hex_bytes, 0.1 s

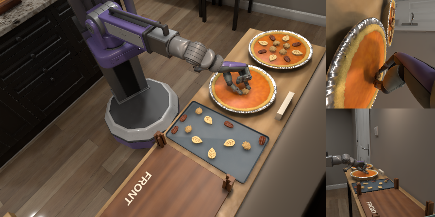R 195 657 532, 38 65 -66, 87 0 50, 6, tips 15 30 122, 15 68 123, 6 35 82, -8 30 74, -18 31 66. Base. Camera 1543, -14 80 58, 99 17 0

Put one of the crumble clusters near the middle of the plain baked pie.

800800800800800800EC18008008008008008008008008008008007E8800800800800800800
